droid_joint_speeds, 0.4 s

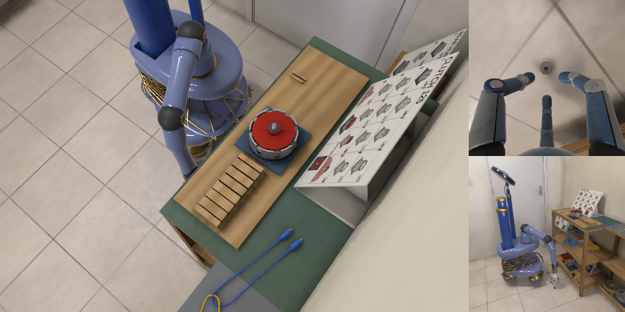R joints 63 91 6 83 -52 9 -26, 277 -341 89, -1 0 -100, 97 25 -1, 46, tips 0 -31 146, 27 15 147, -27 16 146. Torso joints 141. Base. Camera 870 -659 1838, -29 29 -91, 78 63 -5

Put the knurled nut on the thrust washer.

[0.06, 0.35, 0.08, -0.41, -0.01, 0.09, -0.11, 0.68, 0.000, 0.000, 0.000, 0.000, 0.000, 0.000, 0.000, 0.000, 0.000, 0.000, 0.000, 0.000, 0.000]
